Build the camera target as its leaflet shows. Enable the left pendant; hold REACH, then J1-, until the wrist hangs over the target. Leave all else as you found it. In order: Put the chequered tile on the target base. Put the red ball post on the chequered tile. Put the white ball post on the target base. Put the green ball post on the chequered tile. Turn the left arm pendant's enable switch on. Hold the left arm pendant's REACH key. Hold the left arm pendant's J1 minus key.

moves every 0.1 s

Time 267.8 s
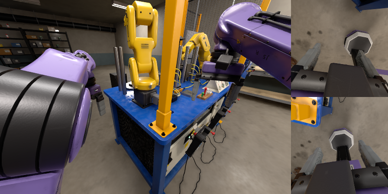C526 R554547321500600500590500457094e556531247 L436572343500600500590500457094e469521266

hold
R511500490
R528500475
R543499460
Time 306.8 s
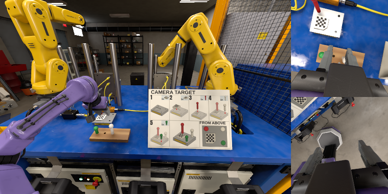C526 R598547280500600500591500458094e591525203 L443584354501586551600499498034e380581290

L527505463
L515503480
hold
hold
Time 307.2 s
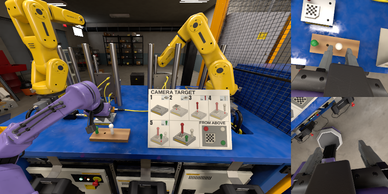C526 R598547280500600500591500458094e591525203 L450585345504586550600500493034e380580290

hold
hold
L501515504
L501530509500500501500
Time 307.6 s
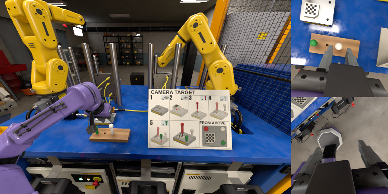C526 R598547280500600500591500458094e591525203 L450587345504587550600499493034e380581291

L501538511
L501534511
L501529509
L501525508
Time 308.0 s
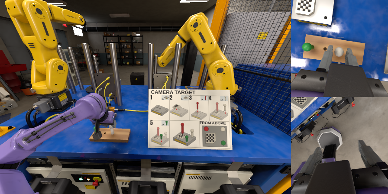C526 R598547280500600500591500458094e591525203 L450599349503587550600500493034e379585289

L500517505
L500509503
hold
L500500500500500500466
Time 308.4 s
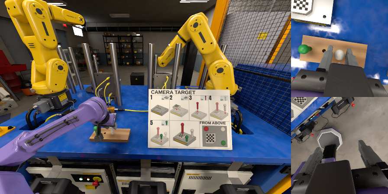C526 R598547280500600500591500458094e591525203 L450602350503587550600500493034e379587289

hold
hold
hold
L500498500
L500488500
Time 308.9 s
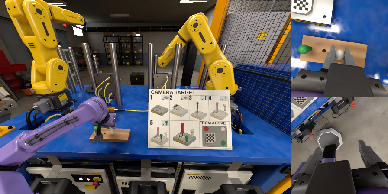C526 R598547280500600500591500458094e591525203 L450602350503587550600500493023e379587289

L500479500
L501480500
L501488499
L500495500
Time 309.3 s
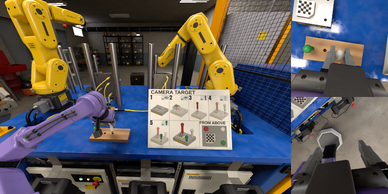C526 R598547280500600500591500458094e591525203 L450596350503587550600500493023e380584290

hold
hold
hold
L494498520500499500500
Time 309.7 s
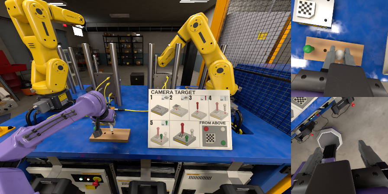C526 R598547280500600500591500458094e591525203 L450596350503587550600500493023e380584290

L489496540500498500500
L484495555499496499500
L483495559500496500500
L482495559500496500500e513482515
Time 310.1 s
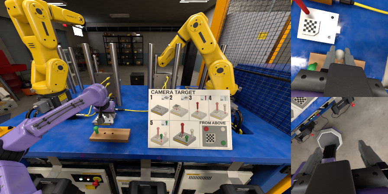C526 R598547280500600500591500458094e591525203 L445594367501588548600500497023e382579293

L482493559501496500500e515483517
L483493560501496499500
L484495559501496500500
L486502550501496500500
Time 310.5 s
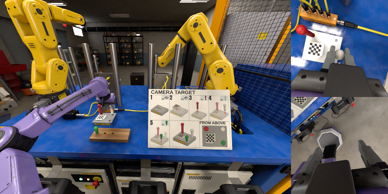C526 R598547280500600500591500458094e591525203 L440593387499588548600500502023e388572299

L489508538
L493509522
L496506511
hold
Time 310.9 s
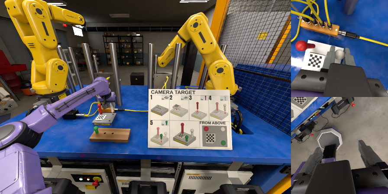C526 R598547280500600500591500458094e591525203 L437595395498587548600500503023e392570302

hold
hold
L500504500500499500500
L500509500
L500512500
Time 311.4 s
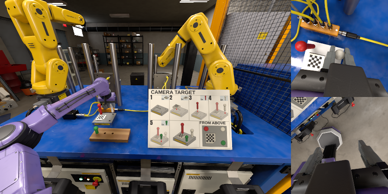C526 R598547280500600500591500458094e591525203 L437596395498587549600500504023e392570302

L500512500
L500512499
L500513499
hold
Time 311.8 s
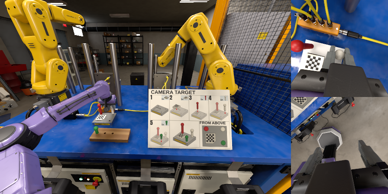C526 R598547280500600500591500458094e591525203 L437601395498587549600500504023e391572302

L500505500
hold
hold
hold
L500501500499500500511
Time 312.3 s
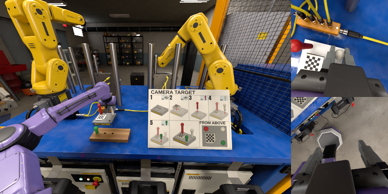C526 R598547280500600500591500458094e591525203 L437602395498587549600500504023e390572302

hold
hold
hold
L500496499
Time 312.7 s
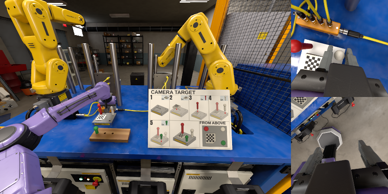C526 R598547280500600500591500458094e591525203 L437602395498588548600500504034e391572302

L501481494
L501463488
L500454480500499500500
L498456472
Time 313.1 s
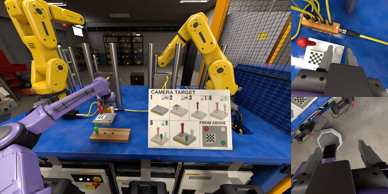C526 R598547280500600500591500458094e591525203 L437593392498587548600500505034e391570301

L494473461500497500500
L491489450500496500500
L488502443500495500500
L487506439500495501500
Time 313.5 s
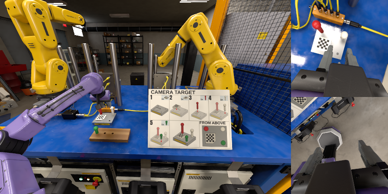C526 R598547280500600500591500458094e591525203 L435586377496587549600500508034e384574295

L488508439500495501500
L489508439499495501500
L489508439499495500500e487537479
L488507441499495500500e489531478
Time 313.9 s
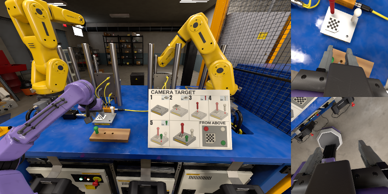C526 R598547280500600500591500458094e591525203 L431588356493587549599500514034e379588288

L491505458e493521484
L494503477499498501500e496511491
hold
hold
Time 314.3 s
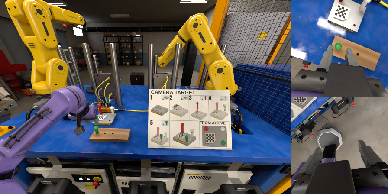C526 R598547280500600500591500458094e591525203 L428589346492587549599500516034e377593284

hold
hold
hold
L499516504
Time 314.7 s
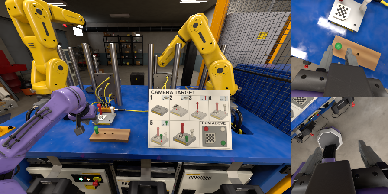C526 R598547280500600500591500458094e592525203 L428590346492587549599500517034e377593284

L498531508501500500500
L497538510
L497535510
L498530509
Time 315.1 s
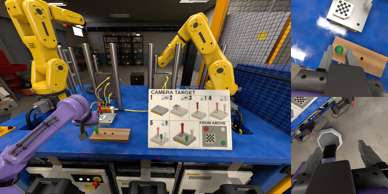C526 R598547280500600500591500458094e592525203 L428600348491587549599500517034e376600280

L499525508
L500517506
L500509503
hold
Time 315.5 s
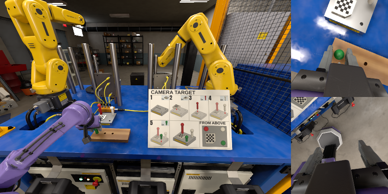C526 R598547280500600500591500458094e591525203 L427607351491587549599500517034e377604279

L500500500500500500466
hold
hold
hold
L500498500
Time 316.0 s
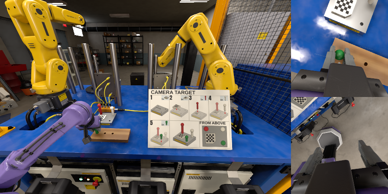C526 R598547280500600500591500458094e591525203 L427607351491587549599500517023e377604279

L500488500
L500479500
L500480500
hold
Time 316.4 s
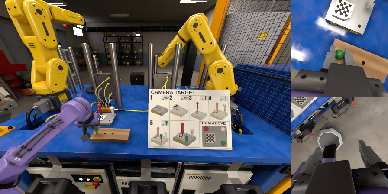C526 R598547280500600500591500458094e591525203 L427602351492587549599500517023e376600281

hold
hold
L500499500
hold
L503497510500501500500
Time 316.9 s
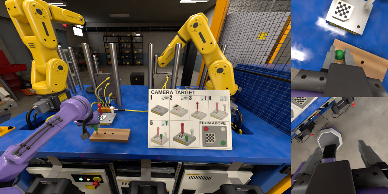C526 R598547280500600500591500458094e592525203 L427601351491587549599500517023e377600281

L510494530500504499500
L517492548500506499500
L521490557500508499500
L520494555501507500500
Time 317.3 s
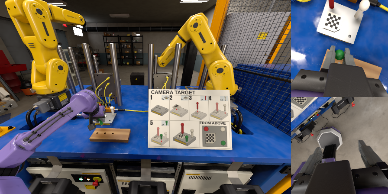C526 R598547280500600500591500458094e592525203 L432599363495587548599500511023e379589288

L517501546501506500500
L512506533502505500500
hold
hold
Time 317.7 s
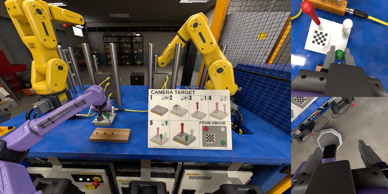C526 R598547280500600500591500458094e591525203 L436600376497587549600500506023e382580293

hold
L500500500
hold
L500501501
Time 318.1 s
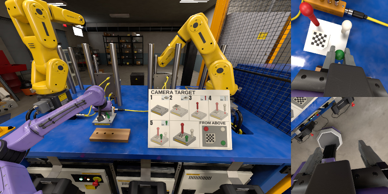C526 R598547280500600500591500458094e591525203 L437600377498587550600500505023e382580293

L501505501499499500500
L501509501
L501512501
L501512500
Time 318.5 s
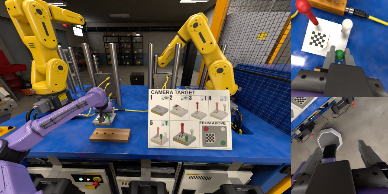C526 R598547280500600500591500458094e591525203 L437603377497587549600500506023e382580293

L500513500
L500513500
L500510500
hold
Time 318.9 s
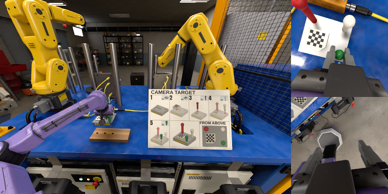C526 R598547280500600500591500458094e592525203 L437607377497587549600500506023e382582293

hold
hold
hold
L500501500499500500511
hold
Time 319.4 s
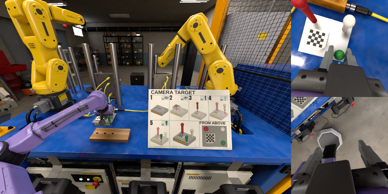C526 R598547280500600500591500458094e591525203 L437607377497587549600500506034e382582293

L500501500
hold
L500491497
L501477493
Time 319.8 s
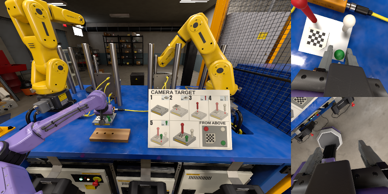C526 R598547280500600500591500458094e591525203 L437606377497587549600500506034e382582293

L501463489
L501456486
L497458482
L493463476
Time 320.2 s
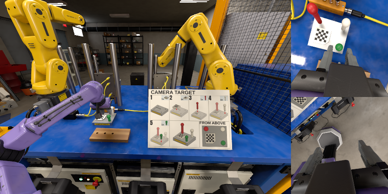C526 R598547280500600500591500458094e591525203 L436592372497587549600500506034e382579293

L491473476
L493485484
hold
L499499498
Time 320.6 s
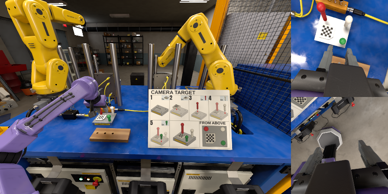C526 R598547280500600500591500458094e592525203 L435587366497587549600500506034e381580291

hold
hold
hold
B494500494
B485500484
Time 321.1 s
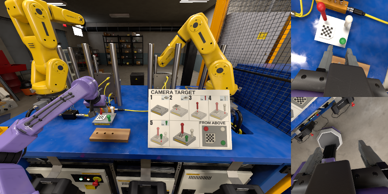C527 R598547280500600500591500458094e591525202 L434587366497587549600500506034e381580291

B474501472
L500497496 B463501461
R500498495 L501498497 B454502453
B446503445
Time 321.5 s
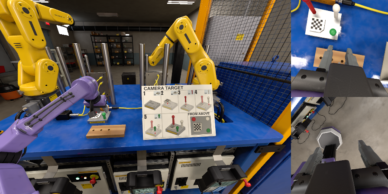C526 R598547280500600500591500458094e591525203 L434587366497587549600500506034e381580291

B440503437
R500500498 B436504434
L500499499 B433504430
B432504430
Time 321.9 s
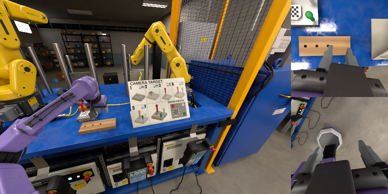C526 R598547280500600500591500458094e591525203 L435587366497587549600500506034e381580291

B434504432
B437504434
B442504439
L499501501 B448503447
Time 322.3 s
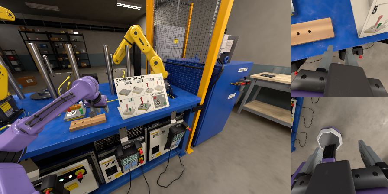C526 R598547280500600501591500458094e592525203 L435587367497587549600500506034e381580292

B456502456
R499500502 B466502466
R499500503 L499501502 B476501475
R500501504 B487501488
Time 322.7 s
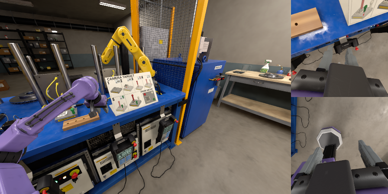C526 R598546280500600501591500458094e592525203 L435587367497587549600500506034e381580292

R500501504 L499501502 B495501500
R500501504 B494501512
L499501501 B488500526
R498499498 L497499497 B480500541
